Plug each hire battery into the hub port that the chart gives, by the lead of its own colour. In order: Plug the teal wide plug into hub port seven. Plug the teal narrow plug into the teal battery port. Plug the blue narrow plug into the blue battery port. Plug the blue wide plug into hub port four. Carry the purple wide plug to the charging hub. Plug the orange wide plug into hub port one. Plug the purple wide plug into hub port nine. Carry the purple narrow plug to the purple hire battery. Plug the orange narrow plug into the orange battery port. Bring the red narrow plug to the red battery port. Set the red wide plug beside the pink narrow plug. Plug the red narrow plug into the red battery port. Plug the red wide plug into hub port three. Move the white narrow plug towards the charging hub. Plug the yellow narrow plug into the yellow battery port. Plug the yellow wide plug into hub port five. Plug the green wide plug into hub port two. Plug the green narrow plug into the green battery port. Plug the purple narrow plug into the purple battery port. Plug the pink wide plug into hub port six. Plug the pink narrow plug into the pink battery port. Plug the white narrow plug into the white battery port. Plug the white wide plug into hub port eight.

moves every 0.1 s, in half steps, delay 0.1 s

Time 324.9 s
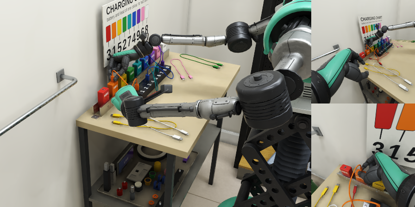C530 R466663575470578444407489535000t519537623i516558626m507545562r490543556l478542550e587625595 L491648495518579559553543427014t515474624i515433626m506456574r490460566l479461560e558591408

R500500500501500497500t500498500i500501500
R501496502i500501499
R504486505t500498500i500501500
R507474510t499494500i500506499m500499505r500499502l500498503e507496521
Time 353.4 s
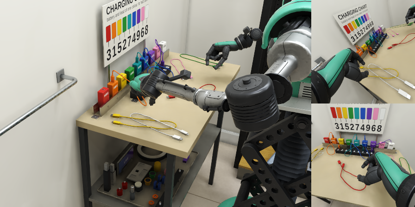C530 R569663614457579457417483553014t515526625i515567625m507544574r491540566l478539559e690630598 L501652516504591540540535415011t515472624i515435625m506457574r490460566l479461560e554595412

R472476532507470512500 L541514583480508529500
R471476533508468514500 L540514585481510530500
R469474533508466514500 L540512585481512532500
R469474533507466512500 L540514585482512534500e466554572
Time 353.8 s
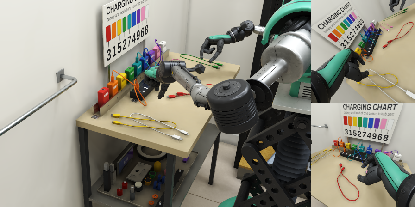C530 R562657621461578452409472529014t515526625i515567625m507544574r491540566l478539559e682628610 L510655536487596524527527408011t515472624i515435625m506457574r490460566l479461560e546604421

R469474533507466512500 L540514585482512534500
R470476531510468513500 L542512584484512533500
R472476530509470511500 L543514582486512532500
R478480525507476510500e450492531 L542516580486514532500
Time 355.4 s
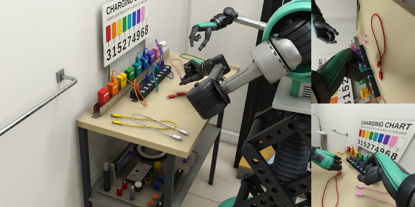C530 R552649632470578445410458490014t515526625i515567625m507544574r491540566l478539559e661629624 L536673591423562515480500402011t515472624i515435625m506457574r490460566l479461560e544631480

hold
L499502498500500500500
hold
hold
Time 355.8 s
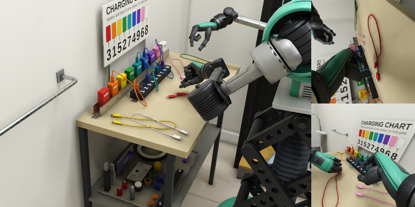C530 R552649632470578445410458490014t515526625i515567625m507544574r491540566l478539559e661629624 L536675591423562516480500402011t515472624i515435625m506457574r490460566l479461560e545632480

L500498500
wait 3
L502506499497498499500t500501500i499499500
L503516501492496497500
L503526503489494494500i500499500
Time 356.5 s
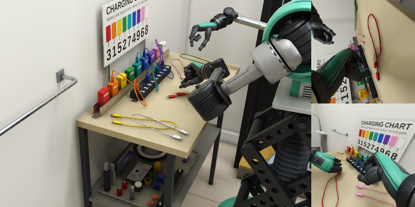C530 R552649632470578445410458490014t515526625i515567625m507544574r491540566l478539559e661629624 L536676591423562515480499402012t515472624i515435625m506457574r490460566l479461560e545632480

L502532504486492493500
L501530502489494494500
L501522502
L500516500
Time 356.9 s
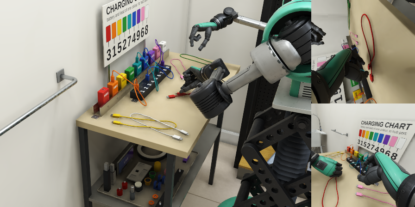C530 R552649632470578445410458490014t515526625i515567625m507544574r491540566l478539559e661629624 L536682591425566506485492402013t515473624i515434625m506457574r490460566l479461560e547633484

L499514498500500500500
L502510499
L502506499e497496503
hold
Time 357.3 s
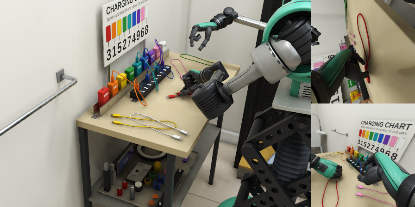C530 R552649632470578445410458490014t515526625i515567625m507544574r491540566l478539559e661629624 L536685591425566505485491402013t515473624i515434625m506457574r490460566l479461560e548634485

hold
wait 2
L498502501t500495500i500503500
hold
Lt500495500i500504500
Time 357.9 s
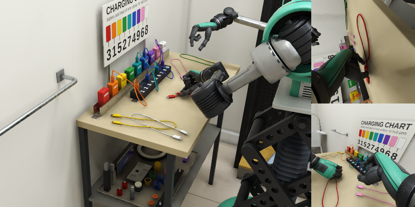C530 R552649632470578445410458490014t515526625i515567625m507544574r491540566l478539559e661629624 L536686591425566506485491402012t515472624i515434625m506457574r490460566l479461560e547633485

Lt500496500i500504500
Lt500496500i500504500
Lt500496500i500505500
Lt500496500i501505500
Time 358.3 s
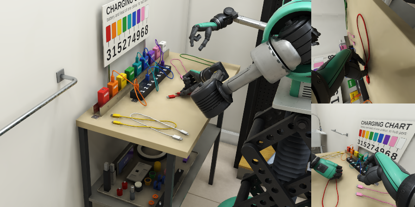C530 R552649632470578445410458490014t515526625i515567625m507544574r491540566l478539559e661629624 L536686592425566506485491402004t515466624i515437626m506457574r490460566l479461560e547633485

Lt500495500i501506500
L499502498t500494498i501508498
Lt502483494i503519493m500500497r500500498l500500498
Lt503473489i505528488r500500497
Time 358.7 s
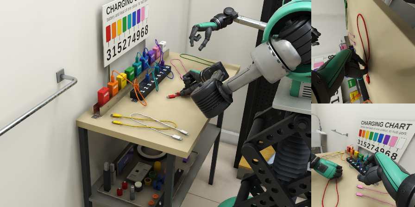C530 R552649632470578445410458490014t515526625i515567625m507544574r491540566l478539559e661629624 L536685592425566506485491402001t515464625i515439627m506457574r490460566l479461560e547633485

Lt504471488i506529487m500500497l501500497
L499498498t503472488m500500497r500500497
L499490498m500500497r500500497l501499497
L500482500t503475490i505526489m500500497
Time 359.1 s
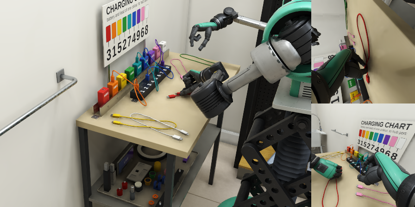C530 R552649632470578445410458490014t515526625i515567625m507544574r491540566l478539559e661629624 L536686591425566506485491402000t515463625i516441626m506456571r491460563l479461557e547633485

L501478502t502483494i503518493m500500497r500500497l500500498
L500476500t502486495i503515495m500500497l500500498
L500472500m500500497r499500497l500500498
L500476500m500500497l500499498
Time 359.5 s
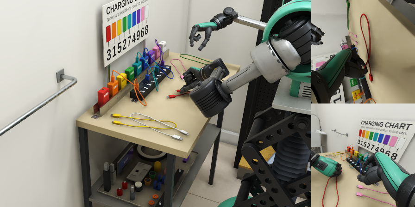C530 R552649632470578445410458490014t515526625i515567625m507544574r491540566l478539559e661629624 L536682591425566505485491402000t515463625i516441626m506456567r491460559l479460554e546632485

L500486500m500500497r500499498
hold
Lm500499499r500499499l500499499
hold
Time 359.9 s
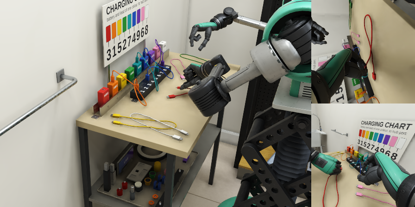C530 R552649632470578445410458490014t515526625i515567625m507544574r491540566l478539559e661629624 L536678591425566505485491402000t515463625i517441626m506456563r490459557l478459552e545632484

hold
L502500510501500502500r499498499
L501500522503502503500
L501506537508502503500
L500514546511502504500
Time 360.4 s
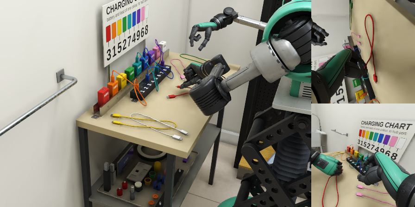C530 R552649632470578445410458490014t515526625i515567625m507544574r491540566l478539559e661629624 L536678594425565507484493402000t515463625i517441626m506455563r490457556l478458551e546632486

L502518549511502506500t502484495i501516494
L501518548509502505500t503482494i502519493
L502518534506502504500t503479492i503522491
L500520520505502502500t503476490i504524490
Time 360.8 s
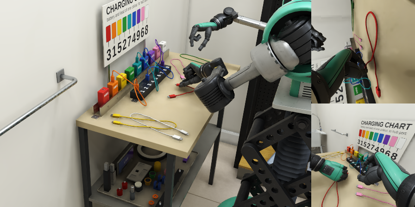C530 R552649632470578445410458490014t515526625i515567625m507544574r491540566l478539559e661629624 L536682605423562512484498401000t515463625i516441626m507455563r490457556l478458551e551633493

L500518509t503478491i504522491
L501512502t502486495i502515495m500500499
hold
hold
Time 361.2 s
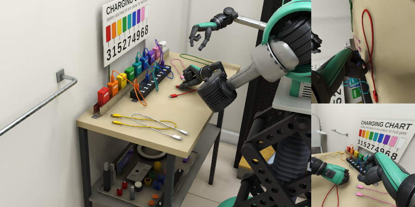C530 R552649632470578445410458490014t515526625i515567625m507544574r491540566l478539559e661629624 L536686606422561514483500401000t515463625i516441626m507455563r490457556l478458551e553634496

hold
hold
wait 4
Lt501493498i501508498
Lt499500500i500501500
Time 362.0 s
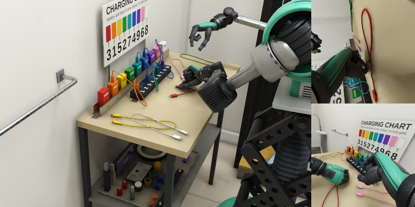C530 R552649632470578445410458490014t515526625i515567625m507544574r491540566l478539559e661629624 L536686606422561514483500401000t515463625i515441626m507455562r490457556l478458551e553635495

Lt500501500i500499500
Lt500501500i500499500
Lt501502500i500498500
Lt501502500i500497500
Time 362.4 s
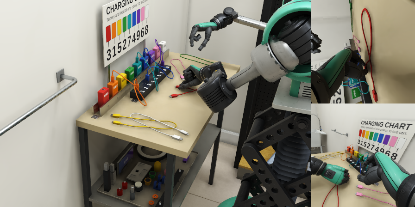C530 R552649632470578445410458490014t515526625i515567625m507544574r491540566l478539559e661629624 L536686606422561514483500401003t515466625i515439627m507455562r490457556l478458551e553635495

Lt500504499i499497499m500501504r500500503l500501502
Lt500502499i500499499r500501504l501502505
Lm500501508r500502507l500501504
Li500501500m500500505
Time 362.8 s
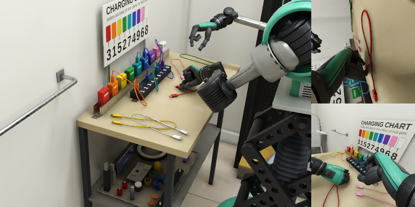C530 R552649632470578445410458490014t515526625i515567625m507544574r491540566l478539559e661629624 L536686606422561514483500401007t515469624i515436626m507456566r490458559l478460554e553635495

Lm500500503r500499503l500500502
Lm500500502r500500502
Lm500500502r500500502l501500502
hold
Lm500500502l500500502
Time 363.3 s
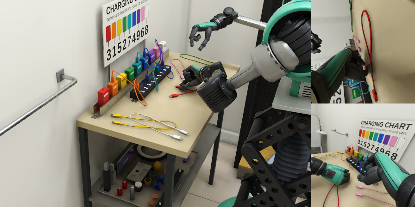C530 R552649632470578445410458490014t515526625i515567625m507544574r491540566l478539559e661629624 L536686606422561514483500401007t515468624i515437626m507457572r490459565l478460558e553635495

L499500498m499500502r500501501l500500501
L499504498m499500502
L500508500l501501501
L500508500m500500501
L500508500
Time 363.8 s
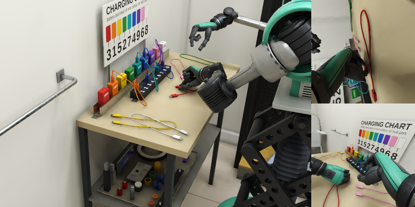C530 R552649632470578445410458490014t515526625i515567625m507544574r491540566l478539559e661629624 L536686606422561514483500401006t515469624i515437626m506457574r490460566l478460559e553635495

hold
hold
Lt501498501i501504500
Lt501496501i501506500
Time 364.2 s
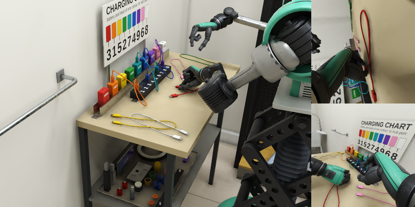C530 R552649632470578446410458490014t515526625i515567625m507544574r491540566l478539559e661629624 L536686606422561514483501401006t514469624i515438626m506457574r490460566l479461560e554635496

Lt501495500i501506500
Lt501493499i501508499
Lt501493498i501508497
Lt502484495i503518493m500500498r500499498l500499498
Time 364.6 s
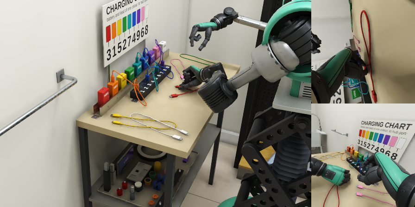C530 R552649632470578445410458490014t515526625i515567625m507544574r491540566l478539559e661629624 L536686607422561514483501402002t515466625i515440627m506457574r490460566l479461560e554635496

Lt503476490i505527488m500500497r500500497l501500497
Lt503474489i506530486m500500497r500500497l501500497
L498506496m500500497r500500497l501500497
L498498496t503476490m500500497r500500497e492494501
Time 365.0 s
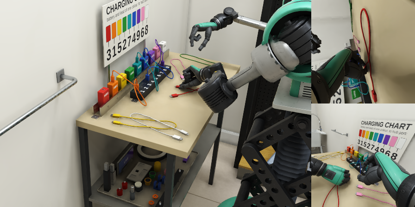C530 R552649632470578445410458490014t515526625i515567625m507544574r491540566l478539559e661629624 L536686607422561514483501402000t515463624i516441626m506456571r490460563l479461557e554635496

L498488496m500500497r500500497l500500498
L499480498t502479491i505526488m500500497r500500497l500500498
L500476500t501486495i503518493m500500497l500499498
L500474500t501490497i503515495m500500497r500499497l500499498
